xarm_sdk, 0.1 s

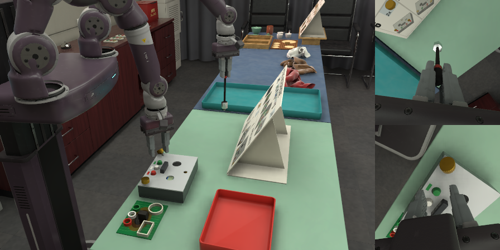R 303 -3 893, -1 -1 -100, 79 61 -1, 40. L 496 358 1037, 0 0 -100, -89 -45 0, 13. Base. Camera 558 -917 1451, -15 88 -45, 99 15 -3
right.set_servo_cartesian([302.6, -3.1, 892.6, -179.2, 0.1, 127.9])
right.set_gripper_position(357)
left.set_servo_cartesian([496.2, 358.2, 1037.4, -180.0, -0.1, -63.2])
left.set_gripper_position(122)
base.move(0.0, 0.0, 0.0)

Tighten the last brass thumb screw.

right.set_servo_cartesian([304.5, 11.3, 891.8, -179.7, -0.2, 155.9])
left.set_servo_cartesian([496.2, 358.3, 1037.6, -180.0, -0.1, -63.3])
left.set_gripper_position(0)
base.move(0.1, -0.1, 0.0)
